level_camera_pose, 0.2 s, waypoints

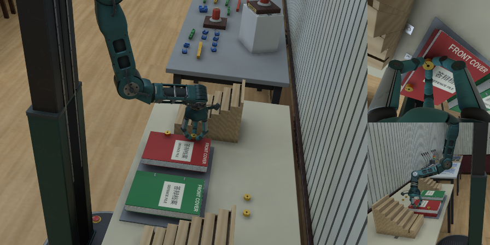R 104 1082 1472, -2 100 -1, -9 -1 -100, 19, tips 0 -19 152, 15 9 152, -15 9 152. Base. Camera 1900, 3 57 82, 100 -6 0
R526771618498600499491499400019t500500500i500500500m500500500 B500500500

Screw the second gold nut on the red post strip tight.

R526770618500600500417500444004t500506497i489493494m510494495
